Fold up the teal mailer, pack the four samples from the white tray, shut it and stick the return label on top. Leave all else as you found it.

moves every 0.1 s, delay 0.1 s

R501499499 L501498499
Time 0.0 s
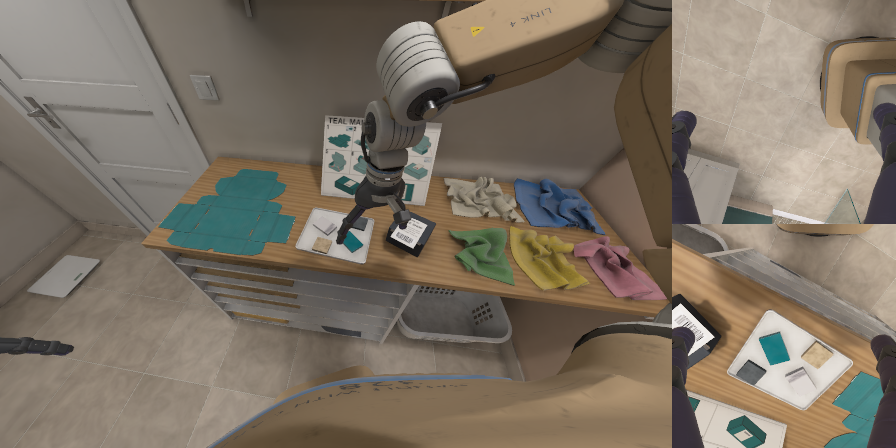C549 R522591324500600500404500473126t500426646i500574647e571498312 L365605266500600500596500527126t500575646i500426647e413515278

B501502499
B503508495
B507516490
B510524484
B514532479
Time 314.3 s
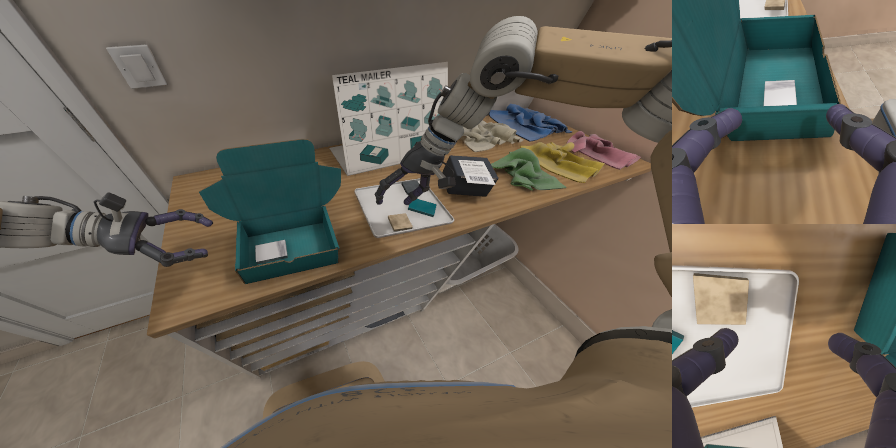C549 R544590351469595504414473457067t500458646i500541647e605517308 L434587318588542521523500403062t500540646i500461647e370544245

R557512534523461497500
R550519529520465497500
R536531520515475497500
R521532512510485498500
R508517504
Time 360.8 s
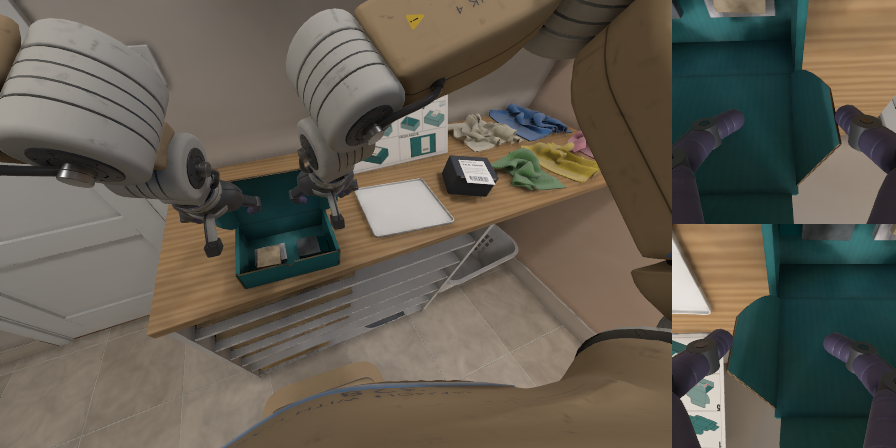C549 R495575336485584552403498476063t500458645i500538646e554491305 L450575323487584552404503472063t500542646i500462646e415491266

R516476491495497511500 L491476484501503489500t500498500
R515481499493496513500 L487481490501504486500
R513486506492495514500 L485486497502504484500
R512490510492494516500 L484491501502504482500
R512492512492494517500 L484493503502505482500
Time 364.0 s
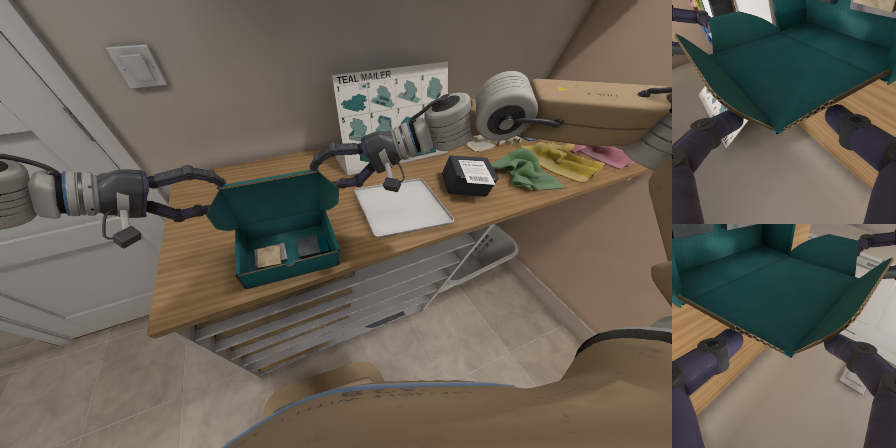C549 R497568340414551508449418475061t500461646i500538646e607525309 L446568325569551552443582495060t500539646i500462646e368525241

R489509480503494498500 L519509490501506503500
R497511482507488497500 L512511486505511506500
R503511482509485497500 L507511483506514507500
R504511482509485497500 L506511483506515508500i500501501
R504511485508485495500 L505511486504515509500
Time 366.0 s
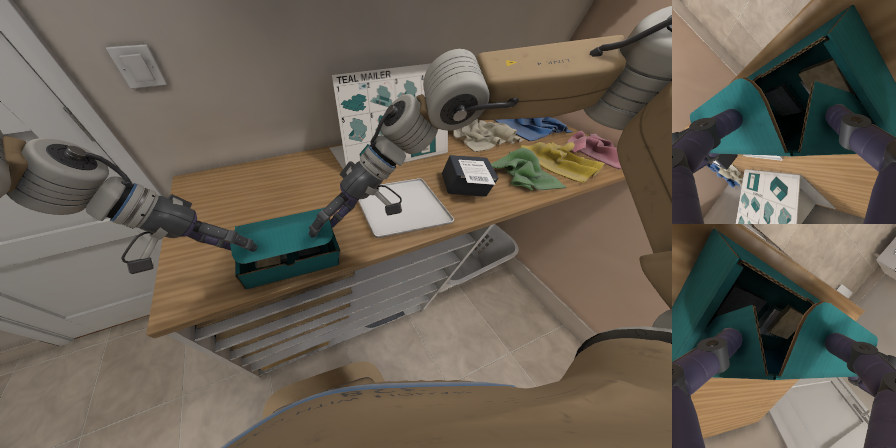C549 R497582323442579480455448427061t500461646i500538646e590513314 L456583310556581515421548539061t500539646i500461646e382512256

R498488521492508501500 L502494497506498517500
R487493525488512502500t500500499 L502494498507498518500
R481496526486513502500t500499500 L502494498507498517500
R479496526487514502500 L501494498508498517500t500501500
R480495524487514502500t500499500 L502495498509501515500i500501501
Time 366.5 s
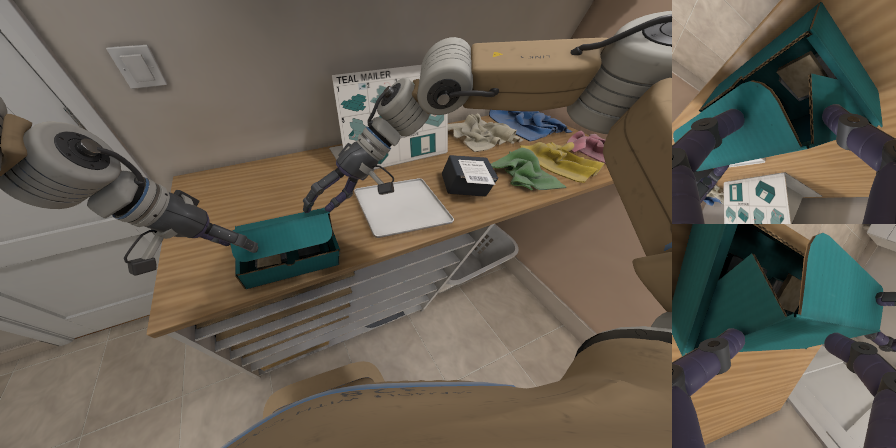C549 R491578336436573476444434449060t500462646i500538646e583517317 L455581310530591528410518540058t500537646i500462646e392500259

R480495524487515503500 L504495499511504514500t500502500
R478496525487515503500 L505496499511505514500
R475500523488514502500 L505496500510506513500
R467510515492510501500 L505499502507508507500
R459521506496506501500 L505501503503511501500e497503501
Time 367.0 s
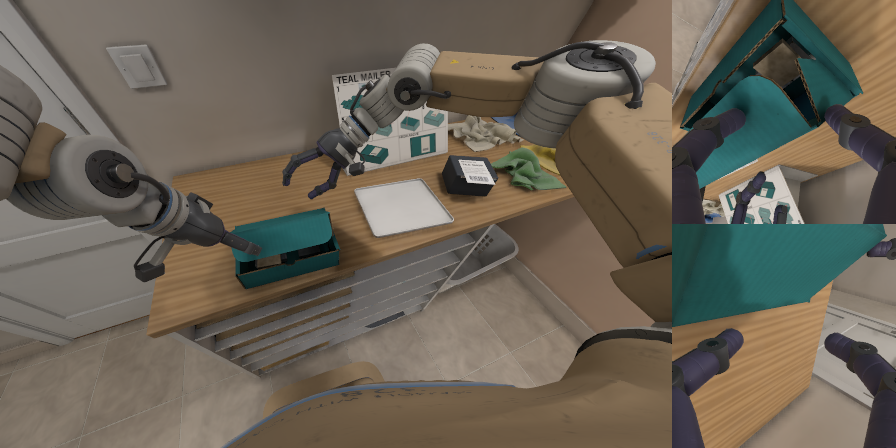C549 R480578347428565477439424478060t500462646i500538646e568524320 L457579310514590541413492548059t500539646i500464647e401493262

R455528499499503501500 L505504504499513495500i500499500
R459528493 L506504506497515492500t500498500
R472524486 L507505506497516491500i500499500
R483519482 L508505506497515492500t500498500
R494509488 L508505505500511495500t500498500
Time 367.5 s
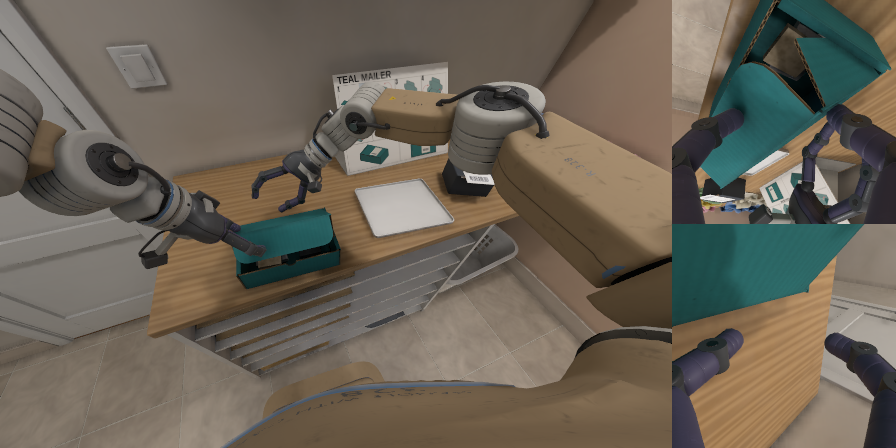C549 R461591345427564478438423482060t500462646i500538646e554533319 L461581313532589533427501568061t500540646i500462647e394501262

L509506504502508499500
L508507504503506501500t500498500
L507507505503505501500
L505507506502505500500
L503508507501504500500
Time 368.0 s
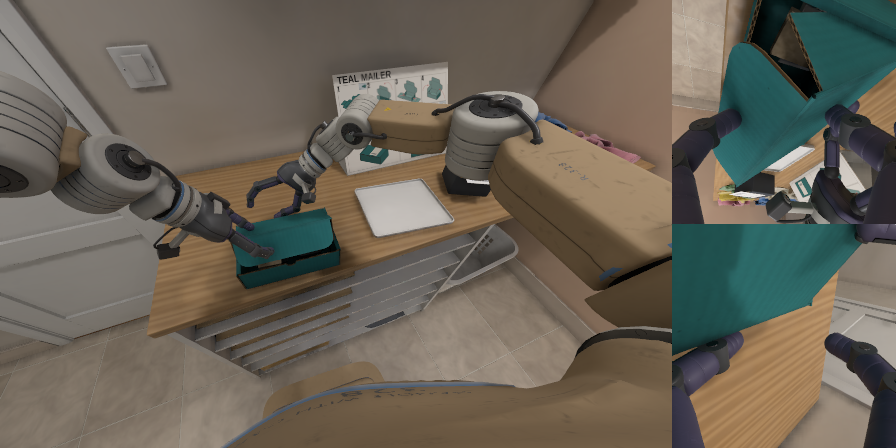C549 R460593343427564478439423481060t500462646i500538646e554534319 L464585316538587531438499578062t500538646i500460647e395504264

Rt500499500 L502508508501504499500i500503500
L503508508502504499500t500498500
R501500498 L503509504504502501500t500495499i500509499
Rt500499501 L503510498507500504500t500494499i500511499
L503510495508499505500t500496500i500512499
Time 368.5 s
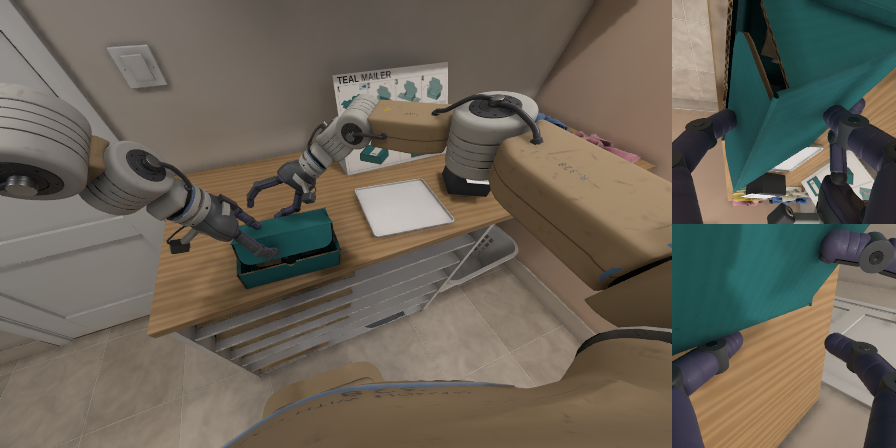C549 R460593344427564478438423481060t500462646i500538646e554534319 L465588319539586533442495581061t500537646i500459646e396507266

L503511495508499505500
L503511495507499504500i500509500e508502506
L503510495506499503500t500495500
Rt500499500 L502507497503499502500
hold
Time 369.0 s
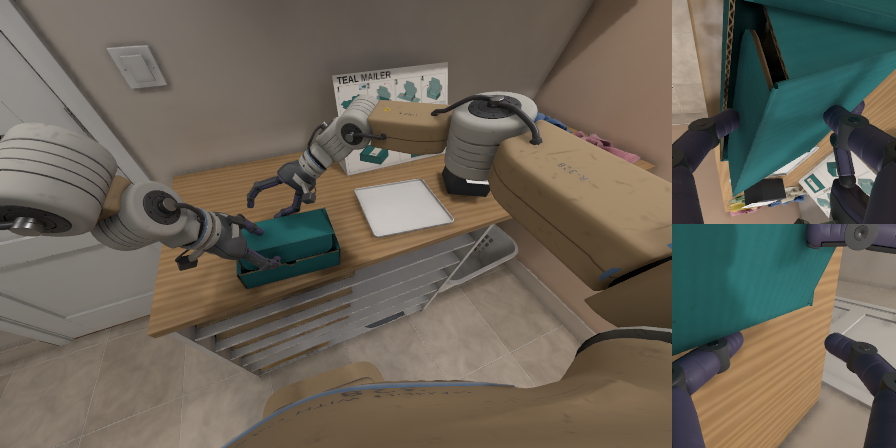C549 R460593344427564478438423481060t500462647i500538646e554534319 L465593317531584545443479579061t500538646i500460647e399507268

Lt500495499i500507499
hold
L501501499497500498500t500497500i500504500
Rt500498499 L501501498492502495500t500499500i500501500
L501500498487503492500t500501500i500499500
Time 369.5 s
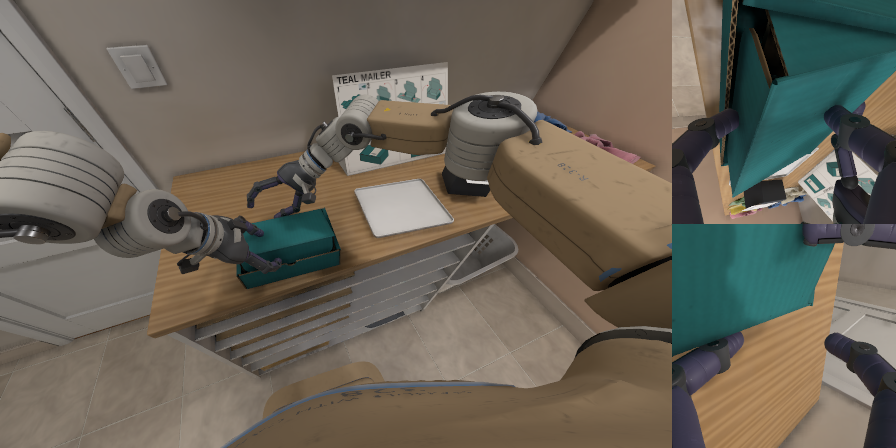C549 R460593344427564478438424481060t500462646i500538646e554534319 L465593316533585542443482580064t500539646i500458647e398507268

R501499498 L501500498484503490500t500503500i500498500
L502502496484502490500t500504500i500496500
L502504496487501492500i500497500
L501506496490501493500i500499500
L501508497494500496500t500500501
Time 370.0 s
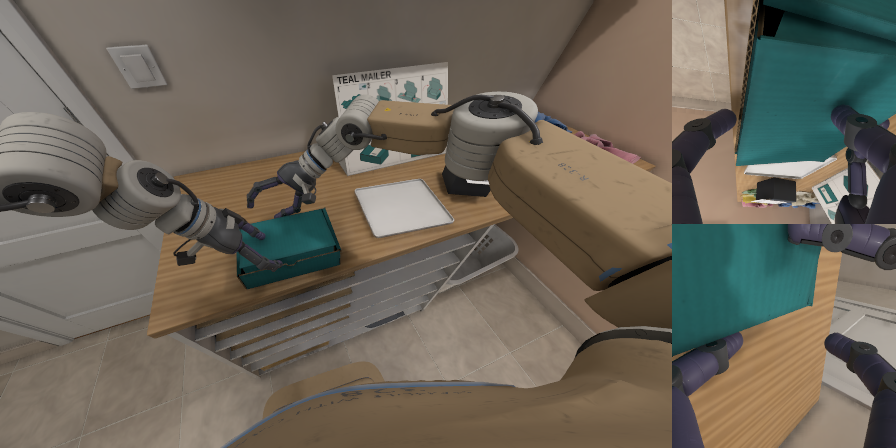C549 R460593343427564478438423481060t500461645i500538646e554534319 L466594315545587523445506583071t500544645i500456647e394512267

Rt500498501 L501507498
L501507497
Rt500499501
hold
Lt500499501
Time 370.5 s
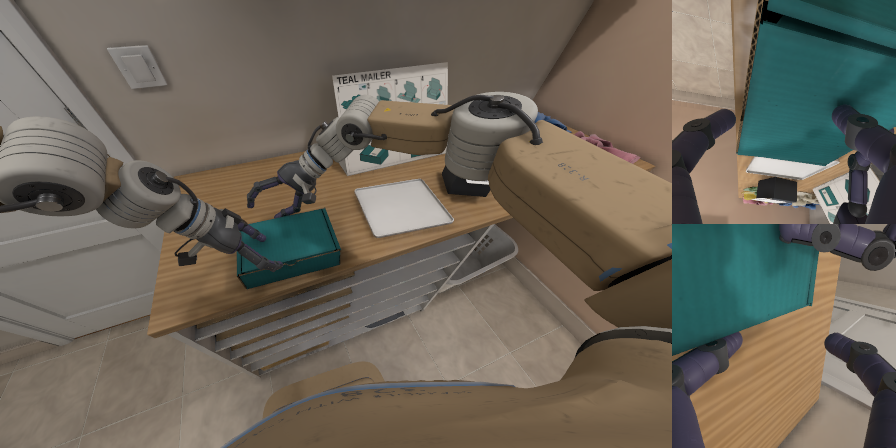C549 R460593344427564478438423481061t500461646i500538646e554534319 L466595315546586522445508583071t500543646i500456647e394513267

Rt500499500 L501506497
L502501497
L504496494
L511492488t500499501
L518491482
L523494478t500501500e508494503
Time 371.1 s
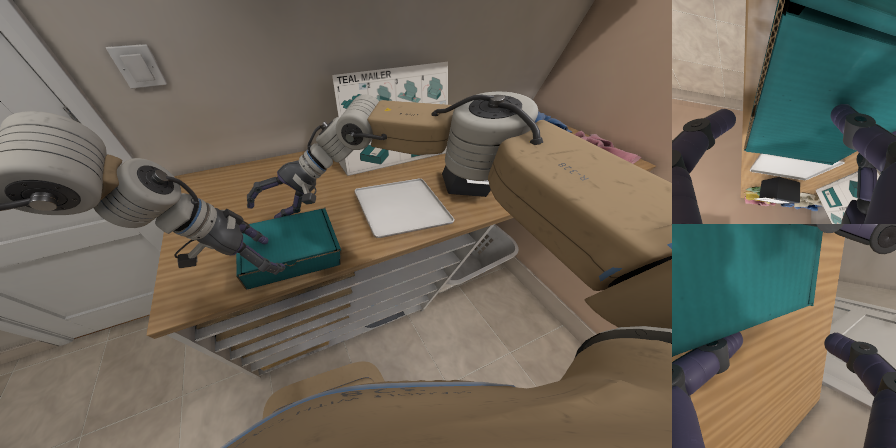C549 R460593343427564478438423481061t500461646i500538646e554534319 L470592311546586520445510583070t500543647i500456647e395511267

L523499479e509497505
Rt500500499 L516504485e508502506
L510507492t500501499e505506506
L504508497e501507504
L501509498e502509504
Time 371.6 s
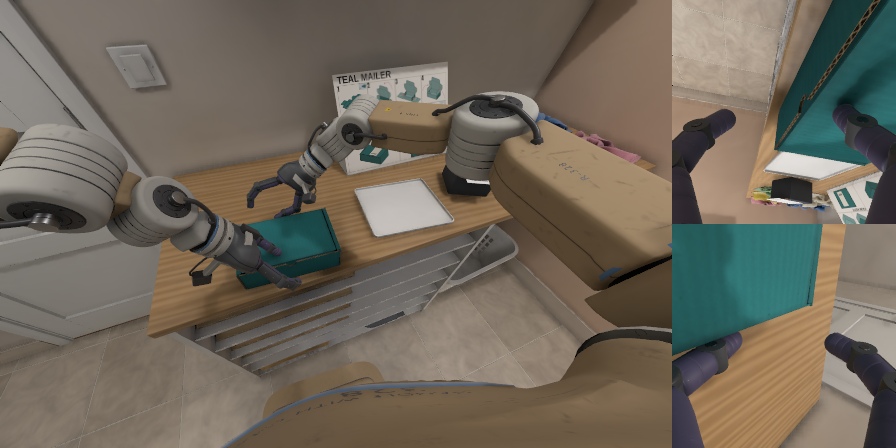C549 R460593343427564478439423481061t500461646i500538646e554534319 L477594305547586521445510583072t500545646i500456647e398511269

L501511498e501509504
L501512498t500500501
hold
Rt500501501 L500511497496501499500t500501502
hold
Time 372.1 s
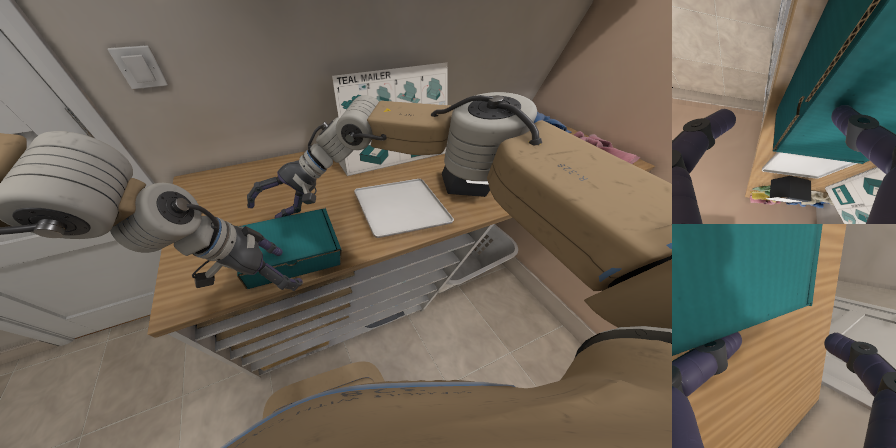C549 R460593344427564478439423481061t500461646i500538646e554534320 L477594306546586523445507583071t500543645i500456647e399511270

Lt500502503
hold
Lt500503503
R501495500t500507500i500493500 L501508498t500496501i500505500
R505480507t500512500i500488500 L500498497t500496500
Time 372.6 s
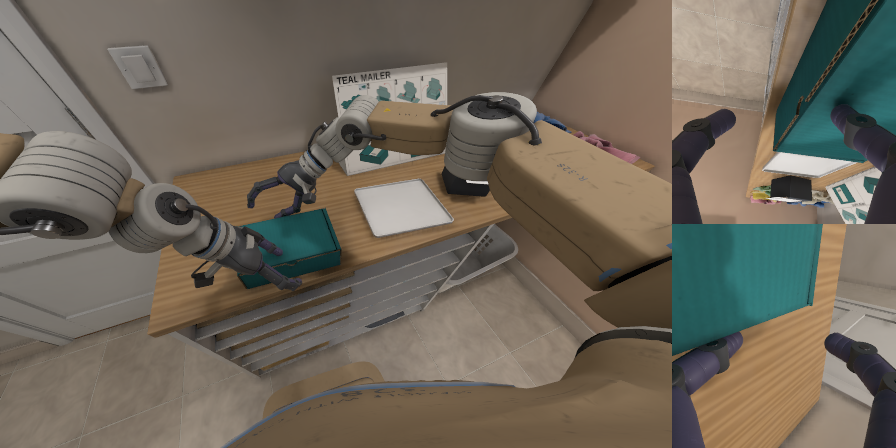C549 R460593344427564478438423481058t500463646i500537646e553534320 L477594306546586523445507583069t500543646i500457647e399511270

R513468512500501500500t500512499i500488500 L495488500494500498500i500505500
R530473506501505501500t500513499i500488500e538483505 L479484511494496497500t500495500i500505500
R546485497502510503500t500505499i500494499e568496505 L464486523495492496500t500495500i500505500
R555492494503518505500t500516495i500478492e584509499 L458489529493486495500t500495500i500505500
R556493497504525507500t500503500i500494499e585513488 L457490531491481494500t500495500i500505500
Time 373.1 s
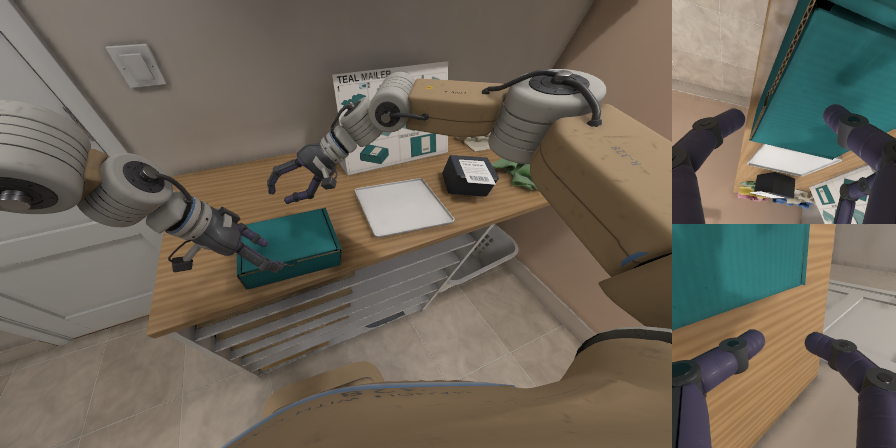C549 R477583346422562491439422488022t500480645i500519645e579530320 L464589313548585520437517575055t500536646i500464647e391510264

R555495501504527508500t500514495i500480492 L457491530490478494500t500495500i500505500
R552496507504527508500t500497502i500505503 L456492529491478494500t500495500i500505500
R550499514505528507500t500495503i500508504 L455491530491477494500t500494500i500505500
R547500519505528507500 L455491531491477494500t500494500i500505500
R546500522505528508500t500496501 L456491530491478495500t500494500i500506500
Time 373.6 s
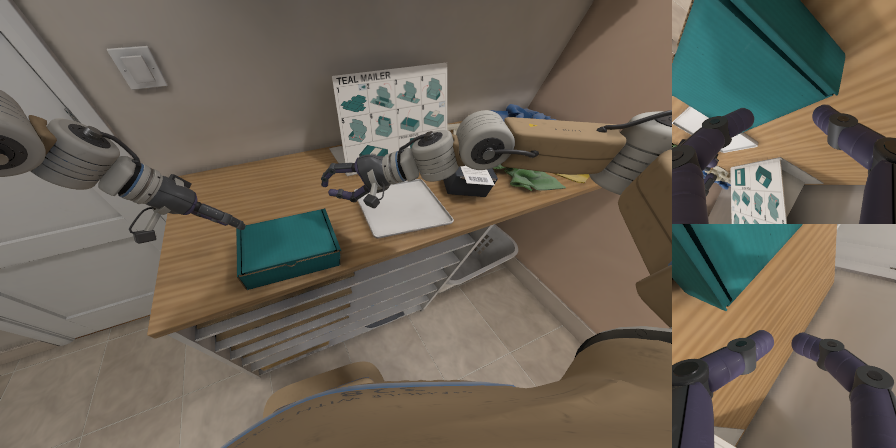C549 R504582353422550537449414510019t500482646i500517646e610537307 L441585330548584525416536541039t500527646i500471647e386513261

R545501523505528508500 L456491530491479495500t500494500i500506500
R546501524505529507500 L456490531493483496500t500494500i500506500
R545501525506528507500e515511485 L460491528496489498500t500494500i500506500
R545500525506528507500e510510489 L476494517499494499500t500494500i500506500
R545501524506529508500e505513493 Lt500494500i500506500
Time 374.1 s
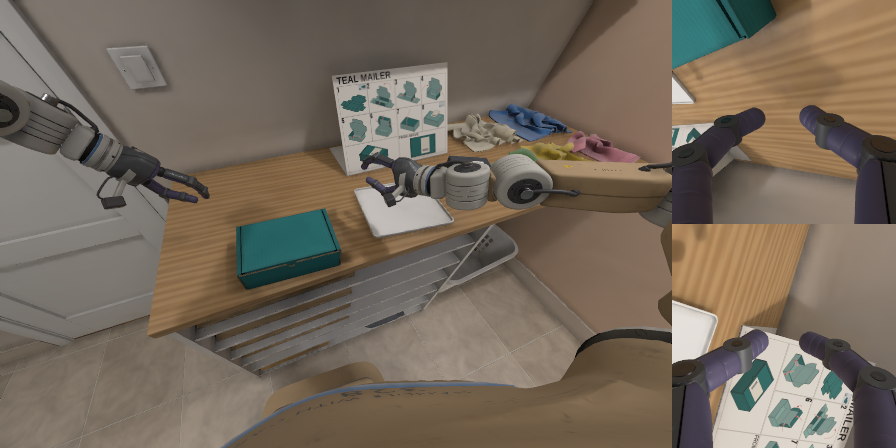C549 R528582366445537575469408522022t500480646i500519647e621543297 L422581345547584527412545514021t500518646i500480647e392514267

R544500524506529508500 L499498499t500494500i500506500
R544500525506529507500 Lt500495500i500506500
R544500526506529507500 Li500506500
R543501526505527507500 Lt500496498i500505498
R544501526504522505500 Lt500490496i500514494
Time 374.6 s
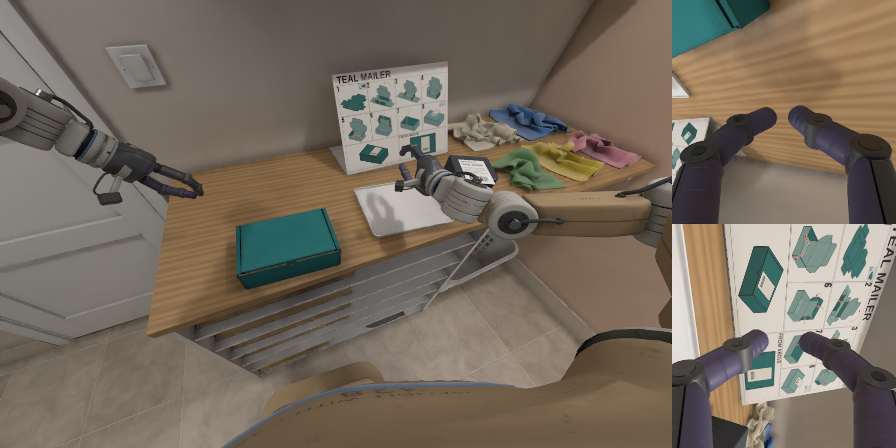C549 R553582380485524596494403524022t500480646i500519647e620551297 L421580345547584528412545514005t500511646i500489647e392514267

R540499523504515503500 Lt500500501i500501500
R525498514 Lt500503502i500498502
hold
hold
R498498499500501500500
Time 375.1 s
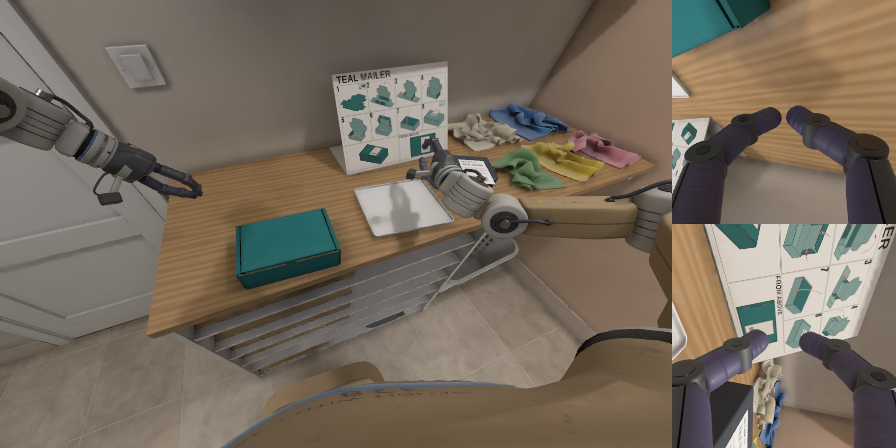C549 R564582387497521598499402521022t500480646i500519647e620552296 L421580345547584528412545514004t500510646i500490647e392514266

hold
hold
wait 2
R498498498 L499499498
hold
hold
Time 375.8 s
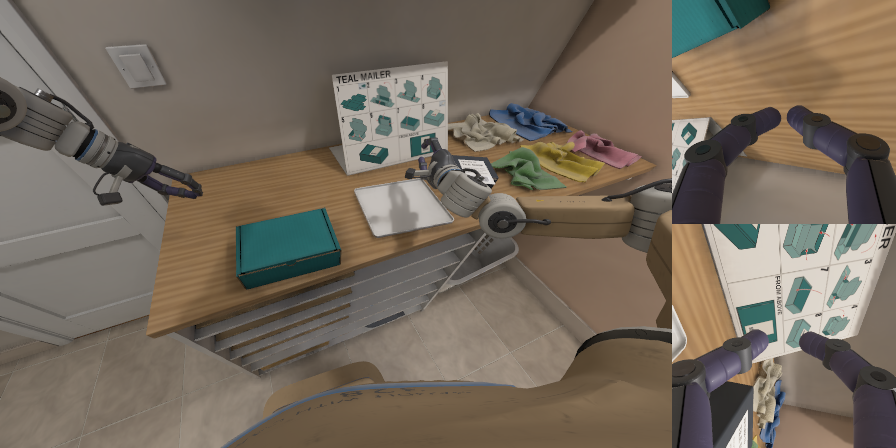C549 R564582387498521598500402521022t500480646i500519647e619552296 L421580345547584528412545514004t500510646i500490647e392514266

hold
B499499499
B490496491
B476490479
B462484467
B454481459
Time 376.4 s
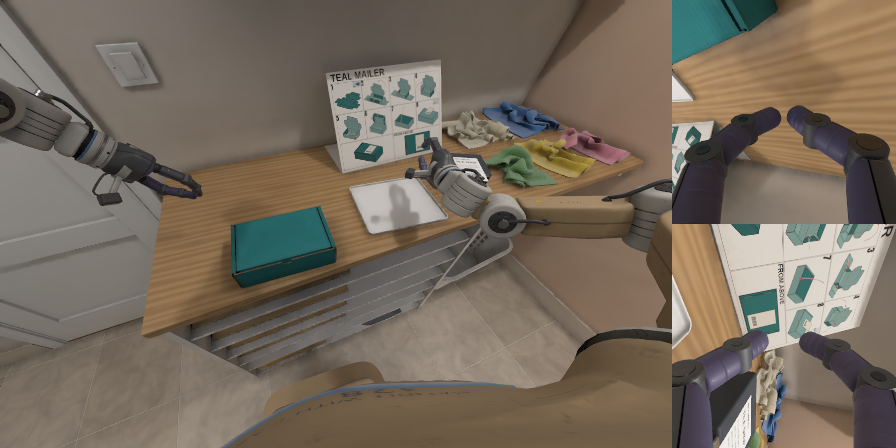C549 R565582386498521598499402521022t500480646i500519647e624551291 L422581344547584528412545514004t500510646i500490647e395514264

R502499497 L503498496500500501500 B453481458
Re496498504 B460483464
B470487474
B486494488
hold
